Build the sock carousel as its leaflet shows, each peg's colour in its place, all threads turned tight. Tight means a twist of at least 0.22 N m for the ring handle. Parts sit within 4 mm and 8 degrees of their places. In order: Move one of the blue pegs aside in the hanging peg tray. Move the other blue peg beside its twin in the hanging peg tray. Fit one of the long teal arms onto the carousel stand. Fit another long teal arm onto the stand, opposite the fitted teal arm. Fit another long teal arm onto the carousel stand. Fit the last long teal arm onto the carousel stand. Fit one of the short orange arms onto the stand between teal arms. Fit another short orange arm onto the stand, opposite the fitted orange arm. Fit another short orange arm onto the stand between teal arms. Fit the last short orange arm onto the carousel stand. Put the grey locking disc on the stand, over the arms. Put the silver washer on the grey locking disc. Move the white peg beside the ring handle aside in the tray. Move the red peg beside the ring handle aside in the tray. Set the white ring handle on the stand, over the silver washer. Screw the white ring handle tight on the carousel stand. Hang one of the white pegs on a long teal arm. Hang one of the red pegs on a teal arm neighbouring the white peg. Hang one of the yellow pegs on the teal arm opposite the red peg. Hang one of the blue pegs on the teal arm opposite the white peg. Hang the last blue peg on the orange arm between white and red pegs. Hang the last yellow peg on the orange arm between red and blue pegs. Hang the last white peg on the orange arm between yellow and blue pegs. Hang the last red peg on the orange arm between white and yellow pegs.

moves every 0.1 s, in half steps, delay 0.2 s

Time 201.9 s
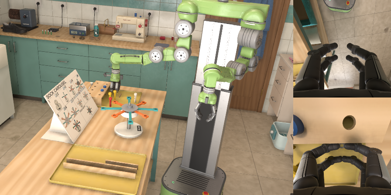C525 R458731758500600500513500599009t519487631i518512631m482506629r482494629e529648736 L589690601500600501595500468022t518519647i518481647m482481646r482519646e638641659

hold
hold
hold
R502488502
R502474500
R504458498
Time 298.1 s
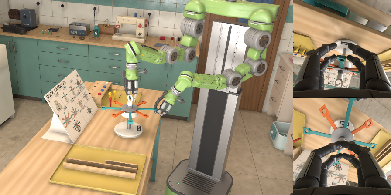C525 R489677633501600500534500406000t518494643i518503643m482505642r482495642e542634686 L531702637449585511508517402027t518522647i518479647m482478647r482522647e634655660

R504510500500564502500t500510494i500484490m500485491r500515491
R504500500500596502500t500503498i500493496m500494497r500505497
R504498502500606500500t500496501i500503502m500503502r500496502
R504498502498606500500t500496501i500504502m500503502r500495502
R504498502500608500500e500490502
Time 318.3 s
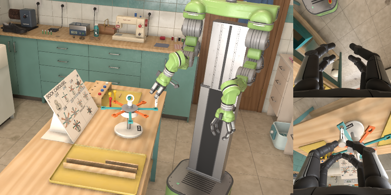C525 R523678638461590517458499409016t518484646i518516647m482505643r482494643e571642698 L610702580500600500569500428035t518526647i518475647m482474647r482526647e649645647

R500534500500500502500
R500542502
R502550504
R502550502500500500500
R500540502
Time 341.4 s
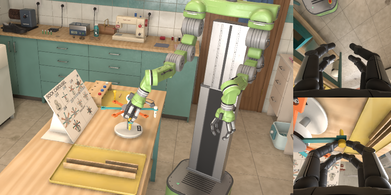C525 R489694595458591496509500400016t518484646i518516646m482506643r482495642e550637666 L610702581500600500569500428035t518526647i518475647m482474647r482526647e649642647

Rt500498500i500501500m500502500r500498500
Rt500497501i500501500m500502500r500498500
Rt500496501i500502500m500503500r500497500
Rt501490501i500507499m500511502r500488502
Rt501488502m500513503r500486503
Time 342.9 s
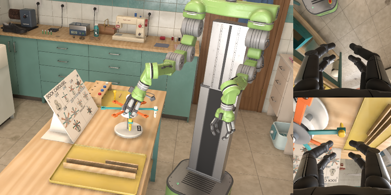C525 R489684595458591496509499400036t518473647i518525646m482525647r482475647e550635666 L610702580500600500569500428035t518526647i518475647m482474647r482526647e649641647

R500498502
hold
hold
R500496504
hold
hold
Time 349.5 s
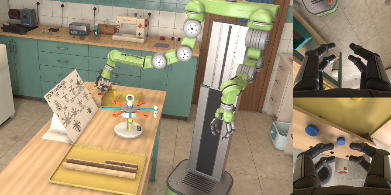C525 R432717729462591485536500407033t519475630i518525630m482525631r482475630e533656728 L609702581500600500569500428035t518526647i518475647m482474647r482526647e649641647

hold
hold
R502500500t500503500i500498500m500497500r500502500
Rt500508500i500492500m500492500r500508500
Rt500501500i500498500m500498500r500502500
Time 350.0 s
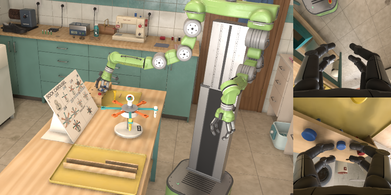C525 R433718729462591485536500407032t519476630i518524630m482525631r482475630e533657728 L610702580500600500569500428035t518526647i518475647m482474647r482526647e649641647

Rt500503498i500494498m500494497r500506497
Rt500505497i500491496m500491495r500509495
Rt500508497i500489495m500488495r500511495
R502492502t500505499i500493498m500493498r500507498
R504464500t500501500i500499500m500501501r500499501
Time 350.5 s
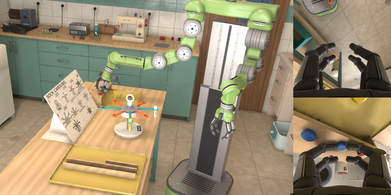C525 R433719729462591485536500407017t519482629i518516628m482513627r482486626e533657728 L609702581500600500569500428035t518526647i518475647m482474647r482526647e649641647

R502434500t500499500i500500501m500506503r500495503
R502418500t500500499i500499499m500505502e494486500 Le500498498
R504422500t500502499i500497499m500501501r500499501
R502448500t500503499i500496498m500498499r500502499
R502480502500498498500t500504498i500495497m500496498r500504498
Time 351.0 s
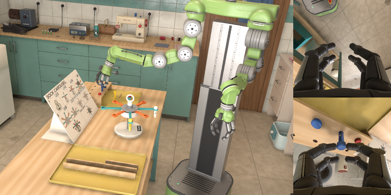C525 R433704729461591486536500407019t519481629i518516629m482515628r482485628e533654728 L610702580500600500569500428035t518526647i518475647m482474647r482526647e649641647

Rt500503499i500497498m500498499r500502499
Rt500504500i500496500m500499501r500501501
R504496498
R510492488t500504499m500499501r500501501
R518486474t500505498i500494498m500498500r500502500
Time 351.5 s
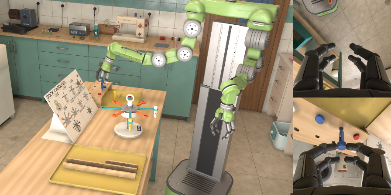C525 R433702729463592485536500407018t519483630i518516629m482512628r482487628e532653728 L609702581500600500569500428035t518526647i518475647m482474647r482526647e649641647

R532480448
R546476424
R558474406500502500500t500505498i500492497m500499500r500501500
R562472398t500506498i500491496m500498499r500502499
R560472394i500490496m500497499r500503499
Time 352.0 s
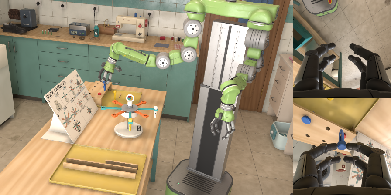C525 R441697713462591486536501407017t519483630i518516630m482511628r482489628e541655722 L609702580500600500569499428035t518526647i518475647m482474647r482526647e649641647

R552470392t500507496i500489495m500496498r500504498
R540468388498500500500t500508496i500488494m500496498r500504498
R528468384i500489495
R512470380t500506497i500490496m500500501r500500501
R500470380498500498500t500505497i500492496m500502501r500498501
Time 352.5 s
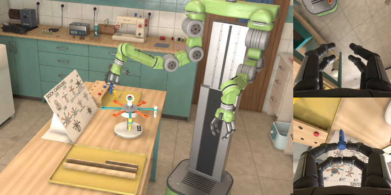C525 R453689684461591486535501406016t519484630i518516630m482507626r482493626e548654713 L610702581500600500569500428035t518526647i518475647m482474647r482526647e649641647

R492472380t500504498i500494497m500504502r500496502
R488474382498500500500t500503499i500495498m500504502r500496502
R486474382i500496499m500504502r500496502
R488476382
R490480388i500495498
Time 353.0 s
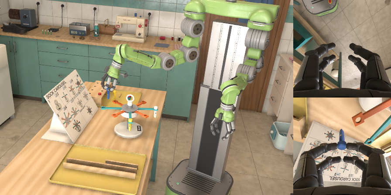C525 R450683652462591486534500406017t519483631i518516630m482511629r482489629e538646698 L609702580500600500569499428035t518526647i518475647m482474647r482526647e649641647

R492486398498500502500t500504498i500494497m500500499r500501500
R496492424t500505497i500493496m500498499r500502499
R500496454i500491496m500497498r500503498
R502498482t499507496i500490495m500495498r500504497
Rt499505497i500492496m500498499r500501499
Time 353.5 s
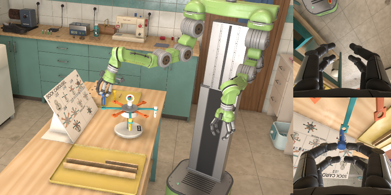C525 R448680629462591486534500406017t519483631i518516630m482511628r482489628e532638685 L609702580500600500569500428035t518526647i518475647m482474647r482526647e649641647

Rt500504498i500495498m500502501r500498501
Rr500497502
Rt500503498m500503502r500497502
hold
R502500500
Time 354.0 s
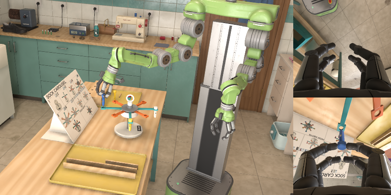C525 R448680628461591485534499406017t519483631i518516630m482511628r482489628e532638685 L610702581500600500569500428035t518526647i518475647m482474647r482526647e649641647

R502504502500500498500m500501500
R502512504
R500520504498500498500
R502530504t500504498i500494497m500499499r500501499
R502538502t500505498i500493497
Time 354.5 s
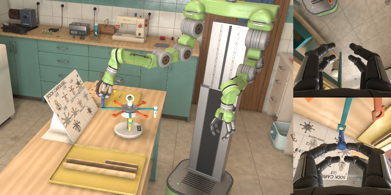C525 R448683628463592485534499406017t518483630i518516630m482512629r482488629e531638685 L610702580500600500569500428035t518526647i518475647m482474647r482526647e649641647

R502546502
R502552502m500499500
R504546500500500500500r500501500
R504532502
R504518502
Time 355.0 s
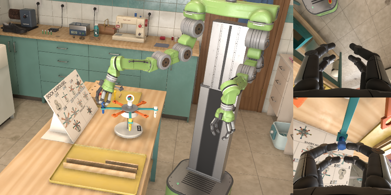C525 R447695628463592485534498406017t518483631i518516630m482511628r482489628e532642685 L610702580500600500569500428035t518526647i518475647m482474647r482526647e649641647

R502506502
hold
Rt500504498
hold
Rt500502499i500497499
Rt500500501i500499500
Rt500499500i500501500m500501500r500499500
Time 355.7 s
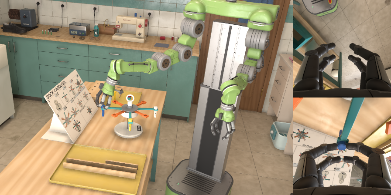C525 R448698628463592485534498406018t518483631i518517630m482511628r482489628e532643685 L610702580500600500569500428035t518526647i518475647m482474647r482526647e649641647

Rt500498500i500502500m500502500r500498500
Rt500497500i500502500m500503500r500497500
Rt500497500i500503500m500504500r500496500
Rt500492501i500509500m500511501r500489501
Rt500494501i500510501m500511502r500489502
Rt500496500i500510501
Ri500501500m500505501
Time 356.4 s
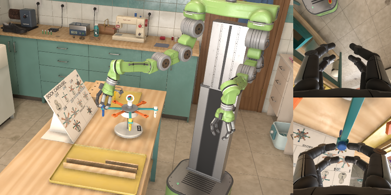C525 R448698628463592485534498406030t518477631i518523630m482518629r482482629e532643686 L610702580500600500569500428035t518526647i518475647m482474647r482526647e649641647

Ri500498500r500498501
hold
R504492502
R504482502
R502466506
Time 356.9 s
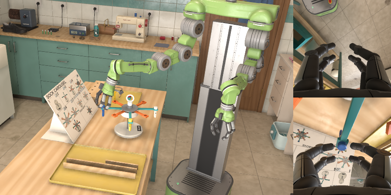C525 R448698628463592485534498406035t518475630i518526631m482525630r482476631e532643686 L610702580500600500569500428035t518526647i518475647m482474647r482526647e649641647

R502454516
R504458540502500498500
R506474572
R508494600502500496500
R510510618
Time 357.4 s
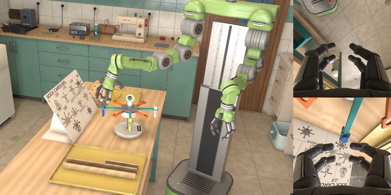C525 R448689634464592485534499406035t518475630i518525631m482525630r482476631e533643690 L610702580500600500569500428035t518526647i518475647m482474647r482526647e649641647

R512516622502500496500
R516522624502500494500
R516524622504500494500
R514526624504500494500
R508526624504500494500
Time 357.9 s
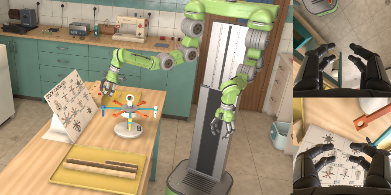C525 R451693665467593486535498406035t518475630i518525631m482525630r482476631e542651706 L610702581500600500569500428035t518526647i518475647m482474647r482526647e649641647

R502528624
R494526620504500496500
R484528620504498494500
R472526618504498494500
R464526616504500494500
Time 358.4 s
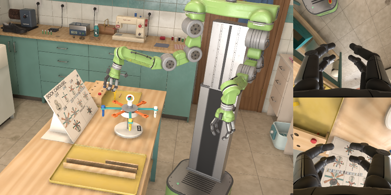C525 R451700697471595488535499406035t518475630i518525631m482525630r482476631e544654717 L610702580500600500569500428035t518526647i518475647m482474647r482526647e649641647

R460524614
R458522612504500498500
R458520612504500496500
R460518608
R470514592502500498500
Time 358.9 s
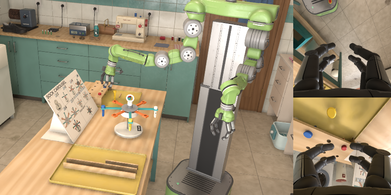C525 R441707727476596490536499407035t518475630i518525631m482525630r482476631e531651727 L609702580500600500569500428035t518526647i518475647m482474647r482526647e649641647

R480508566
R488502536
R498500514
hold
hold
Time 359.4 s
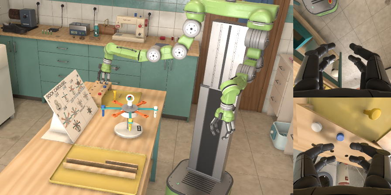C525 R434710745478597490537499407035t518475630i518525631m482525630r482476631e524647734 L609702581500600500569500428035t518526647i518475647m482474647r482526647e649641647

hold
R504518502
R506538502
R508544502502500500500
R504534500
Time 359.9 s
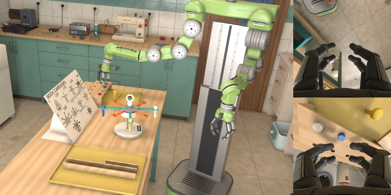C525 R435713745478597491536499407035t518475630i518525631m482525630r482476631e524648734 L610702580500600500569500428035t518526647i518475647m482474647r482526647e649641647

R504518500
R504504500
hold
hold
Rt500503500i500498500m500498500r500503500
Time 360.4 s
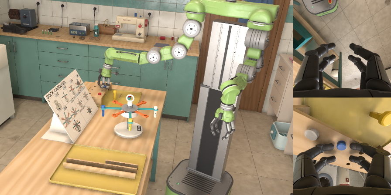C525 R435719745478597492536500407034t518475630i518525630m482525630r482476631e524650734 L609702580500600500569500428035t518526647i518475647m482474647r482526647e649641647

Rt500509500i500492500m500492500r500508500
Rt500501500i500499500m500499500r500502500
Rt500502499i500496499m500496499r500504498
R502494500t500502498i500496498m500496498r500505497
R502466500m500495498r500505498
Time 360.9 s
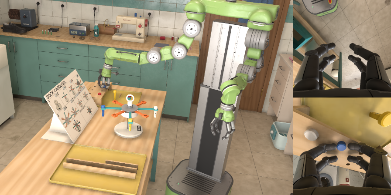C525 R435719745478597492536500407026t518479630i518521630m482521630r482480630e524650734 L609702581500600500569500428035t518526647i518475647m482474647r482526647e649641647

R502434502t500503500i500495499m500495499r500504499
R502416502t500504500i500495499m500495499r500504499
R504420500t500502502i500498502m500498502r500501502
R502450500t500503501i500499502m500499502
Rt501500500i500499501m500499501r500501501
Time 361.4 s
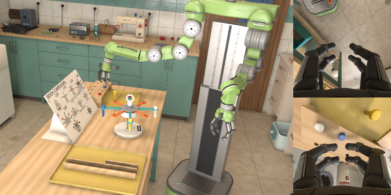C525 R435704745477597492536501407014t518484629i518514628m482514628r482486628e525646734 L610702580500600500569500428035t518526647i518475647m482474647r482526647e649641647

Rt500499500i500501501m500501501r500499501
Rt500495501i500505501m500505501r500495501
R504502500t500490501i500511501m500511501r500489501
R504508500
R504516500
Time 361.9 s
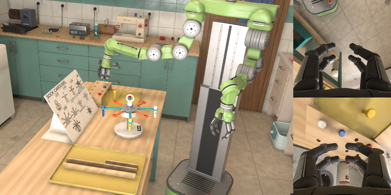C525 R435703745478597492536500407022t518480631i518518631m482518631r482482631e525645734 L609702581500600500569500428035t518526647i518475647m482474647r482526647e649641647

R504520500
R502524500
R502528500
R502528500
R502528500
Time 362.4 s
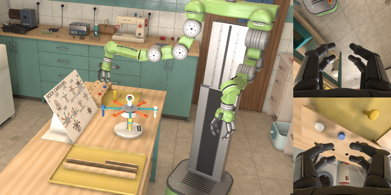C525 R435709745478597491536500407034t519475631i518525631m482525631r482475631e524647734 L609702580500600500569500428035t518526647i518475647m482474647r482526647e649641647

R502526502
R504526500
R504522500
R504520500
R502512502
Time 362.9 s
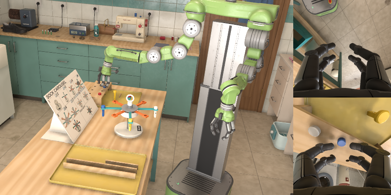C525 R435717745478597491536500407034t519475631i518525631m482525631r482475631e524649734 L609702581500600500569500428035t518526647i518475647m482474647r482526647e649641647

R502508502
hold
hold
hold
hold
Rt500506500i500496500m500496500r500504500
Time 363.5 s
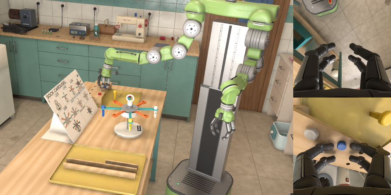C525 R435719745478597492536500407034t519475631i518525630m482525631r482475631e524650734 L610702580500600500569500428035t518526647i518475647m482474647r482526647e649641647

Rt500507500i500491500m500490500r500510500
Ri500490500m500492500r500507500
Ri500495501r500505500
Rt500501500i500496500m500496499r500504499
Rt500499499i500497499m500497498r500503498
Rt500502497i500493496m500492496r500507496
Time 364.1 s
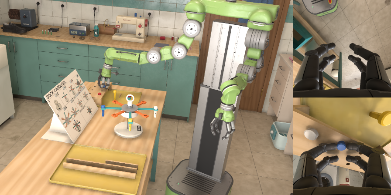C525 R435719745478597492536500407019t519481631i518517631m482516631r482484631e524650734 L609702580500600500569500428035t518526647i518475647m482474647r482526647e649641647

Rt500505496i500489494m500489494r500510494
Rt500504498i500492496m500493497r500507497
R502496500t500504499i500494498m500498500r500503500
R504494500i500495499m500501502r500499502
R504494500t500504499
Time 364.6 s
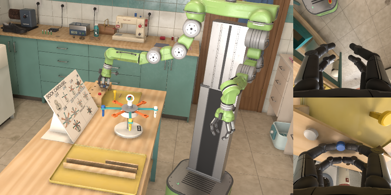C525 R435719745478597492536500407017t519481630i518514629m482507626r482492626e524650734 L609702581500600500569500428035t518526647i518475647m482474647r482526647e649641647

R502492500
R502484500t500503499i500495498m500501501r500499501
R502474500t500502499i500496498m500502501r500498501
R502460502i500497499
R504448502m500502501r500498501
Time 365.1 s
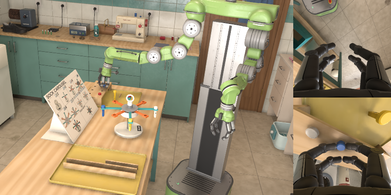C525 R435716745477597492536500407017t519481630i518515630m482508628r482491628e524649734 L609702581500600500569500428035t518526647i518475647m482474647r482526647e649641647

R504442500
R502446500
R502460500i500496498r500501500
R504474502r500500501
Rr500501500
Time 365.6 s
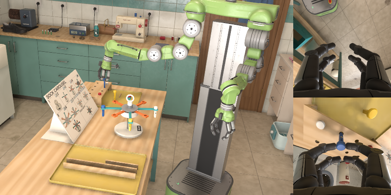C525 R435704745477597492536501407018t519481630i518515631m482510629r482489629e525646734 L610702580500600500569500428035t518526647i518475647m482474647r482526647e649641647

R502496500
R502498500
hold
R506496498
R510492488498502500500
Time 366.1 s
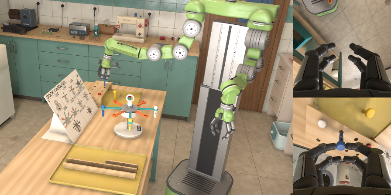C525 R435702745478597492536500407018t519481630i518515631m482510629r482490629e524645734 L609702581500600500569500428035t518526647i518475647m482474647r482526647e649641647

R520486474498504500500
R536482450500508500500
R552482430500512500500t500502500
R566482416500514498500t500503499i500495497m500499499
R574482410500516498500i500494497m500498499r500501499
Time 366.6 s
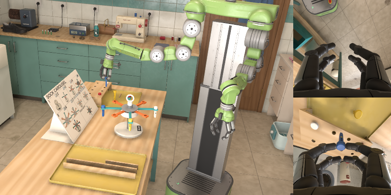C525 R441699735477597492531500405018t519481630i518515631m482510629r482490629e532648729 L609702581500600500569499428035t518526647i518475647m482474647r482526647e649641647

R578482412500518498500r500502499
R582482416500520498500t500504498i500493497m500498499
R586480418498520496500t500505498m500498499r500502499
R588480420498520496500t500506498i500492497m500497499r500503499
R588478422498522498500m500498500r500502500
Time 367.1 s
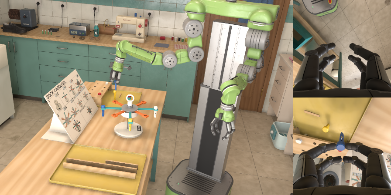C525 R462695712476597497514500401017t519481631i518514630m482508628r482492628e552651720 L610702580500600500569500428035t518526647i518475647m482474647r482526647e649641647

R590478422498524498500t500504499i500494498m500500501r500500501e560506490 Le500498498
R588476420500526498500m500501501r500499501e546512492 Le500496498
R582474416500528498500t500503499i500495498m500502501r500498501e536504492
R574470412498530498500e522494488
R568472408498530498500t500502499i500496498m500502501r500498501e504498482 Le500498500
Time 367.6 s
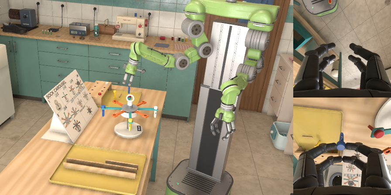C525 R484688691476597502492500400017t519481631i518514631m482508629r482492629e567652717 L610702580500600500569500428035t518526647i518475647m482474647r482526647e649640647

R562472404498530498500i500496499e494492472
R556474402500530500500e486484464 Le500504498
R552478404500528500500e484482460
R546486416498524500500e486488460
R532492442498518500500r500499500e492490470
